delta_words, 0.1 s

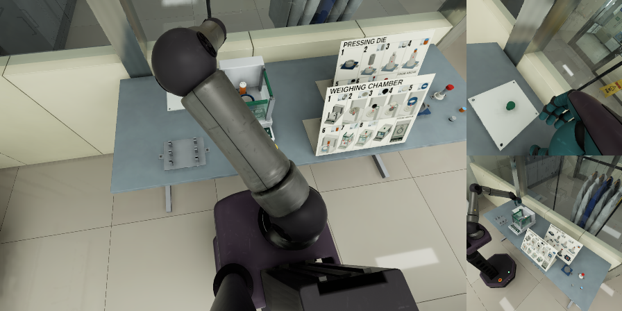R -132 612 669, -1 100 0, -52 0 85, 40, tips 15 19 124, 21 74 125, 4 74 125, -13 75 121, -27 77 109. Base. Camera 846, 0 91 42, 100 0 0

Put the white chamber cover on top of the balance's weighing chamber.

R left 54 down 25 away 37 ccw 3 open 1t500500500i500500500m500500500r500500500l500500500 B500500500
